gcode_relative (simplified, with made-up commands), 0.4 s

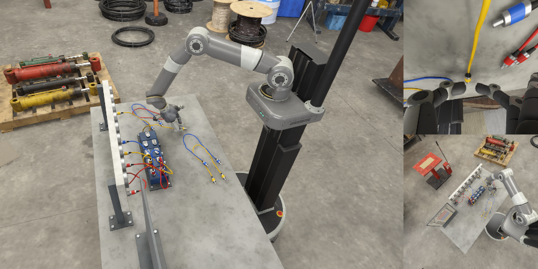R 418 -293 875, -54 1 -84, -23 -96 14, 18, tips 0 -21 158, 30 124 157, 0 19 160, -30 125 157. Base. Camera 835 868 1989, -32 -65 -69, -93 37 8

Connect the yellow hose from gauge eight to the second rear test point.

G91 G1 X0.5 Y-0.3 Z-26.0 A-0.1 B-0.1 C0.2 S17.4
